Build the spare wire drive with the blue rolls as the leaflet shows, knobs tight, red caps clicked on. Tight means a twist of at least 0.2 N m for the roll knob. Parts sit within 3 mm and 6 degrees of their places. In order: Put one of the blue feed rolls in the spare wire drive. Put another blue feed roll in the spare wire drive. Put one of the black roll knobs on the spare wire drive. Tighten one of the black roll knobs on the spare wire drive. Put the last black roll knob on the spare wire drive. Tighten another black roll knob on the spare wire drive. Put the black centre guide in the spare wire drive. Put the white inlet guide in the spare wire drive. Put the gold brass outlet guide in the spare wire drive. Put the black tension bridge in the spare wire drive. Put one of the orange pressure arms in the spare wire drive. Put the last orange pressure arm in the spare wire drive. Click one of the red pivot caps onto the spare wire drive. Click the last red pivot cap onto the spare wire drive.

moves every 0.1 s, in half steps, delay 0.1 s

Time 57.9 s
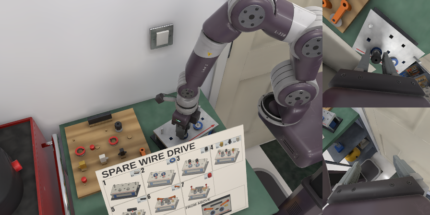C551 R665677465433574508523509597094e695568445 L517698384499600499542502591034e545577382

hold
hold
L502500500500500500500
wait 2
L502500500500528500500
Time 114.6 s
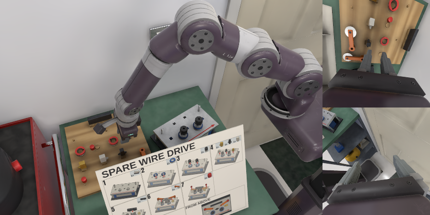C551 R665677465433574508523509597094e696567446 L463695377478596515465478591028e517584372

L438484476486500533500
L445484461478496531500
L456484445469492524500
L474486434463490516500
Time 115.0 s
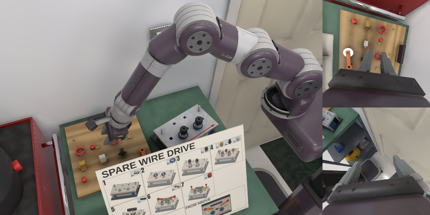C551 R665677465433574508523509597094e696567446 L449693371454589502470482594028e517585373

L494492428460488504500
L508498431464486494500
L520504441471484484500e500518504
Re500500500 L525506454481482479500
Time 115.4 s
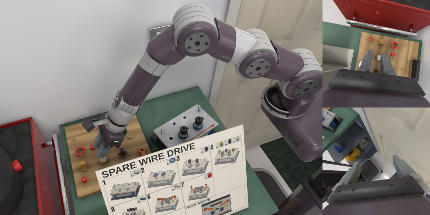C551 R665677465433574508523509597094e695568445 L447692356454585475462506592028e516588373

L530508472488484475500e498518504
Re504498508 L531508490496488474500
L541520509506492470500e498520502
Re502498506 L536514524514494471500e500516502
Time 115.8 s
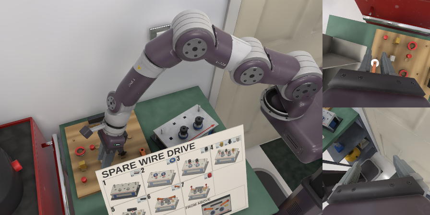C551 R665677465433574508523510597094e695568445 L453694351471589466455519587028e515590374

L536518538520498473500e500518500
L529508546523502477500e498510500
L523508551525504480500
L517506551527506484500
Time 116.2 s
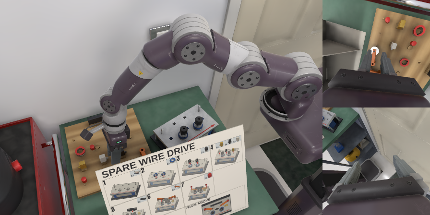C551 R665677465433574508523509597094e695567446 L460698360492598480458515590028e515594374

L513504547525506488500
L508500540522506493500
L504496532518504495500
L503496520512502497500
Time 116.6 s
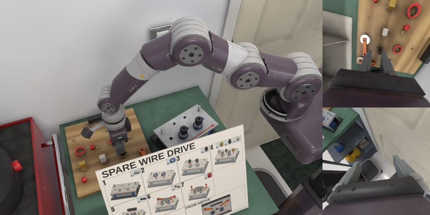C551 R665677465433574508523509597094e695567446 L462699368499600495463504593028e514595374

hold
L502498502
hold
hold
hold
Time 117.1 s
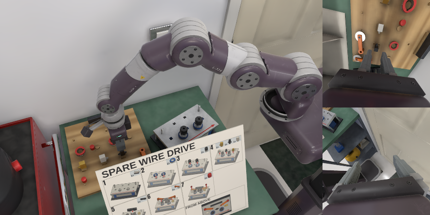C551 R665677465433574508523509597094e695567446 L462699371500600500464500593028e514595374

hold
L502496500
L504496500
L504496500
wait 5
Re493504488 L502508500
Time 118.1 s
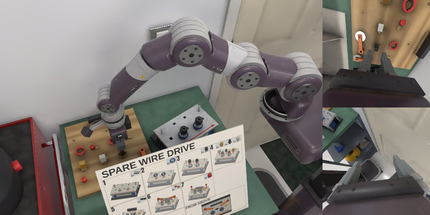C551 R665677465433574508523509597094e695567446 L463699371500600500464500593028e514595374

L502522500
L502538500
L502546500500498502500
L504548502
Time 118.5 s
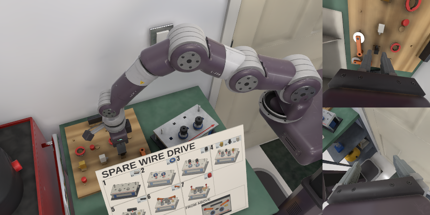C551 R665677465433574509523509597094e694568444 L463707371500600500463500593028e512601374

L502538502
L502524500
L502512500
hold
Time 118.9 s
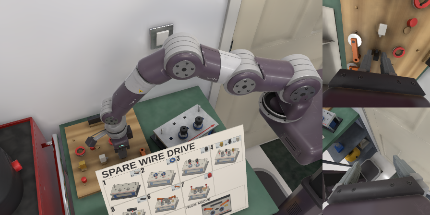C551 R665677465433574508523509597094e694568444 L462713371500600500463500593028e511605374

hold
L502498500500500500472
hold
hold
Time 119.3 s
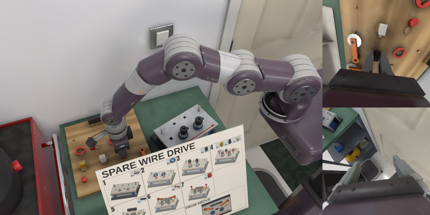C551 R665677465433574508523509597094e694568444 L463713371500600500463500593013e511606374

L502496500
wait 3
L502480500
L506460502
L520432507500498500500
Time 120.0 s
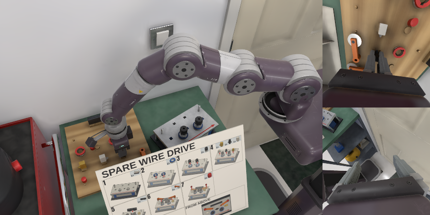C551 R665677465433574508523509597094e694568444 L462710371500600500463500593013e512602374

L539410514500494500500
L566404524500490498500
L592414532500488498500
L611444539500486498500
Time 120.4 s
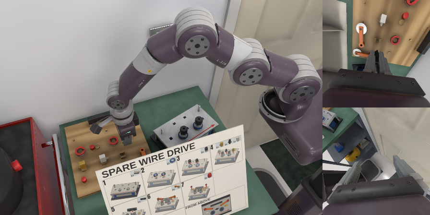C551 R665677465433574508523509597094e695568444 L473692375499600500458500591013e523580377

L621472545500484496500
L623490546502484496500
L621496545502484498500
L619498541500486498500
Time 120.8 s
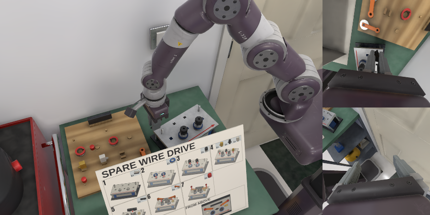C551 R665677465433574508523509597094e694568444 L498687385499600500448499585013e534568383

L609500537500488498500
L584506531500492498500
L557514520502496498500e507502520
L531534510502498498500
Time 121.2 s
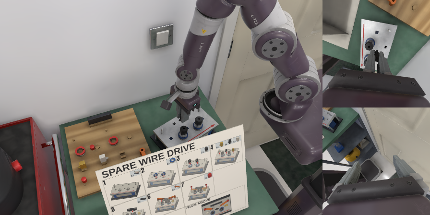C551 R665677465433574508523509597094e694568444 L517688391499600499442500581013e539564388

L512550503
L502544500
L500528500
L502512500
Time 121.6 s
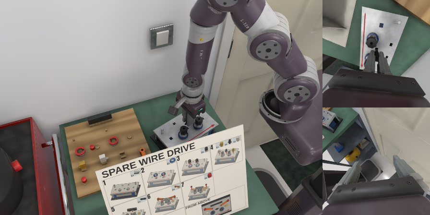C551 R665677465433574508523509597094e694568444 L521697393500600500441500581013e532571390

hold
hold
hold
L500500498
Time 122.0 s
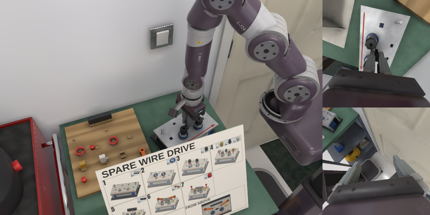C551 R665677465433574508523509597094e694568444 L521698393500600500441500581013e531572391

hold
hold
hold
hold
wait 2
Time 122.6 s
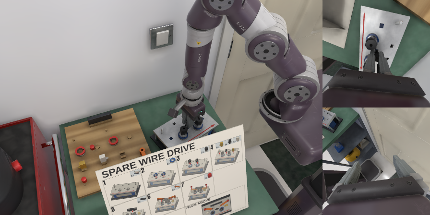C551 R665677465433574508523509597094e694568444 L521699393500600500441500581013e531572390

hold
L500500500
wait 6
L500500500
L500504500500498500500
L502506498
L502506498500498500500
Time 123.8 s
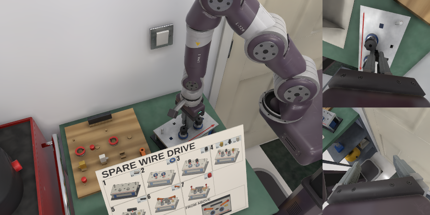C551 R665677465433574508523509597094e694568444 L521699393500600500440500580013e531573391

L500506500
L500506500
L502506500
L502506500
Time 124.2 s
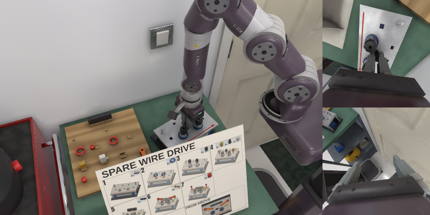C551 R665677465433574508523509597094e694568444 L521701393500600500440500580013e529574391

L502506500
L502508498
L502508498
L502504500
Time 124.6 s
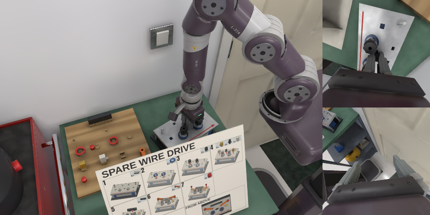C551 R665677465433574508523509597094e694568444 L521703393500600500440500580013e528576391

L502502500
hold
hold
L500498500
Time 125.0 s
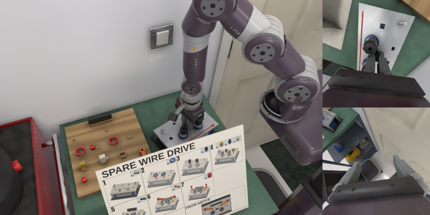C551 R665677465433574508523509597094e694568444 L521703393500600500440500580013e527576391

hold
hold
hold
L502498500500500500510
L502500500500500500505
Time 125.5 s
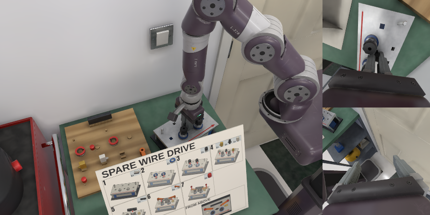C551 R665677465433574508523509597094e694568444 L521703393500600500440500580018e528576391

hold
hold
hold
hold
L502482498
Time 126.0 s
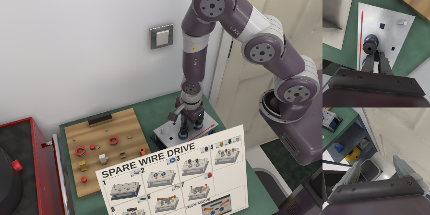C551 R665677465433574508523509597094e694568444 L521703393500600500440500580018e527576391

L500460498
L490436495500502500500
L475420490500504500500
L449432479500506500500
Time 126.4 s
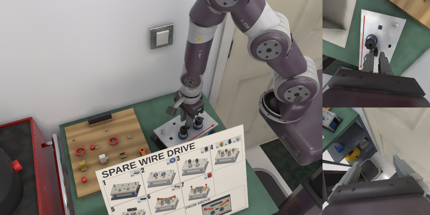C551 R665677465433574508523509597094e694568444 L519693392500600500441500581018e534569390

L420460469500510500510
L395482458498512500500
L379496453496512504500
L371500450489514519500
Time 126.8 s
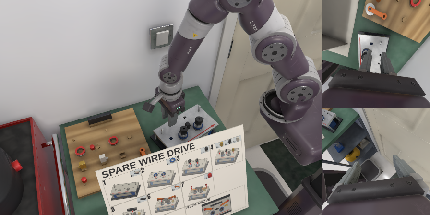C551 R665677465433574508523509597094e694568444 L497685384499600499448500585028e534568382

L369500448482514531500
L369502448478514539500
L369508448479514541500
L371528452482514539500
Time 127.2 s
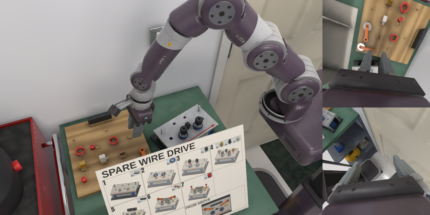C551 R665677465433574508523509597094e694568444 L468686373473596487457500590028e526576379

L377550454486512533500
L398566464493508520500
L424568473497506510500
L455552483
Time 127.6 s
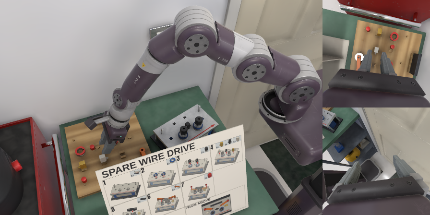C551 R665677465433574508523509597094e694568444 L448698365460590484463500593028e517590377

L480530493
L492512499
hold
hold
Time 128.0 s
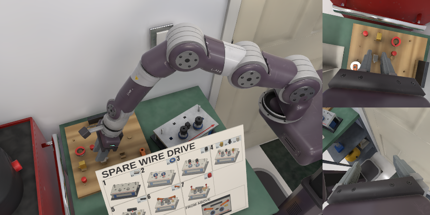C551 R665677465433574508523509597094e694568444 L444704364458589483464500593028e512599375

hold
hold
hold
hold
hold
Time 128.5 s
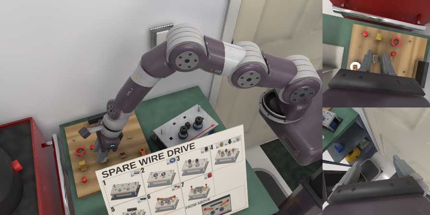C551 R665677465433574508523509597094e694568444 L444705364458589483464500593028e512599375

hold
L504496502
hold
hold
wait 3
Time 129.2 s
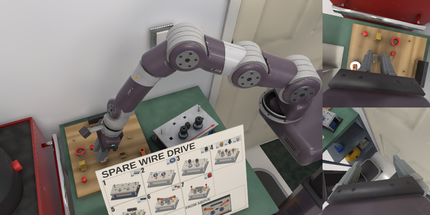C551 R665677465433574508523509597094e694568444 L444704364458589483464500593028e513599375

hold
Re493506486 L502506500
L502516500500498500500
L502524500
L502528500
L502522500
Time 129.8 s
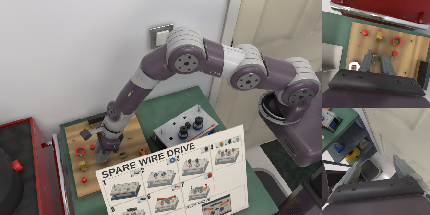C551 R665677465433574509523509597094e693569442 L444708364458589483463500593028e512602375

L502510500
hold
L502498500
hold
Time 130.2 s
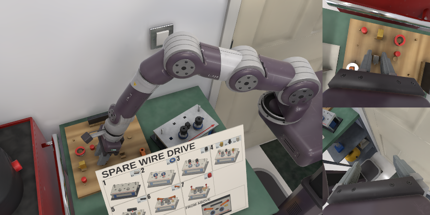C551 R665677465433574508523509597094e693569442 L444711364458589483463500593028e511605375

L502498500500500500472
hold
hold
hold
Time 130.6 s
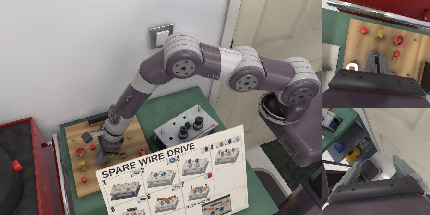C551 R665677465433574508523509597094e693569442 L444712364458589483463500593013e511605375

hold
hold
L502482500
L504466502
L514444503500498500500
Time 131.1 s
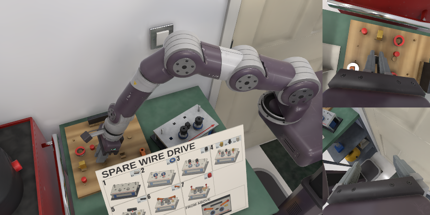C551 R665677465433574508523509597094e693569442 L443709364458589483463500593013e511604375

L530432506500496500500
L555446515500492500500
L575468521500488500500
L594486526500486498500
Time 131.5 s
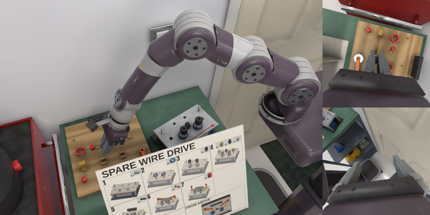C551 R665677465433574508523509597094e693569442 L454697367458589481458500591013e518589378

L608498527500486498500
L616500531500486498500
L620502533500486498500
L622502530500484498500
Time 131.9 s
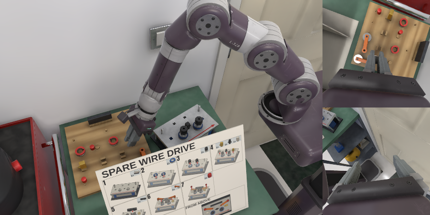C551 R665677465433574508523509597094e693569442 L474696372460589477450500587013e524582382

L618500531500484498500
L604500528500488498500
L587502521500492498500
L561502514
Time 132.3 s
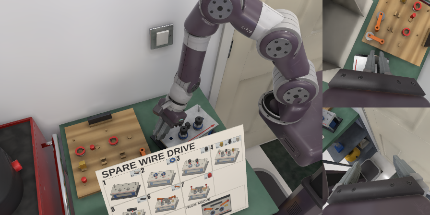C551 R665677465433574508523509597094e693569442 L497696379462589473442500581013e531577390

L539502510
L520500505
L506500500502498500500
hold
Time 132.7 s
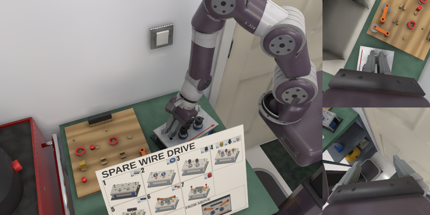C551 R665677465433574508523509597094e693569442 L504697380463589473440500580013e534576394

L502498500500500500500
L502498500
hold
hold
hold
